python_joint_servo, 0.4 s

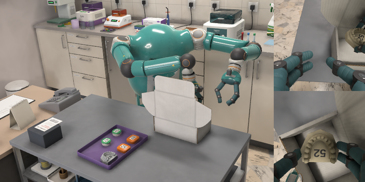R joints 106 27 -57 69 72 -96 126, 604 20 126, 17 4 -98, 41 -91 3, 62, tips 0 -40 145, 12 39 146, -12 39 146. L joints 80 69 -42 101 -97 61 -86, 626 169 164, 48 -47 -74, -69 -72 0, 24, tips 0 21 146, 12 -20 147, -12 -20 147. Torso joints 410. Base. Camera 1892 -422 853, -90 13 -41, 17 98 -7
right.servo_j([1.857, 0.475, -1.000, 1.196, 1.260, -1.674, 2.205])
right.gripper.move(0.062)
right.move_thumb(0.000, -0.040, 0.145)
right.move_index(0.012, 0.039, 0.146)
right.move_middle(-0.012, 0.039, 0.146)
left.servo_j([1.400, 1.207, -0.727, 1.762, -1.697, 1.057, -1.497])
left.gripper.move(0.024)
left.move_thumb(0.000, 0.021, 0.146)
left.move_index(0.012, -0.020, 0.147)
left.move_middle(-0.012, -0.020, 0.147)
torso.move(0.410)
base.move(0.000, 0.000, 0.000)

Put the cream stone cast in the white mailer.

right.servo_j([1.844, 0.473, -1.002, 1.199, 1.250, -1.661, 2.205])
right.gripper.move(0.047)
right.move_thumb(0.000, -0.023, 0.142)
right.move_index(0.012, 0.025, 0.144)
right.move_middle(-0.012, 0.025, 0.144)
left.move_index(0.012, -0.019, 0.147)
